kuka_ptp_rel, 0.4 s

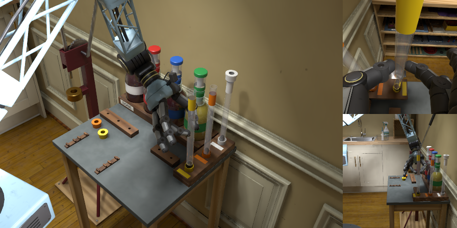R joints 4 49 8 106 -66 74 -113, 636 -208 215, -22 -83 -51, -97 26 -1, 14, tips 0 -19 175, 30 95 176, 0 18 177, -30 94 176. Torso joints 557. Camera -108 -548 935, 68 37 -63, 49 -87 1

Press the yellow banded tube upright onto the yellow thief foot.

PTP_REL {A1 -0.16, A2 1.10, A3 -0.23, A4 -0.39, A5 -0.24, A6 -0.38, A7 0.62}
GRIP(0.0)
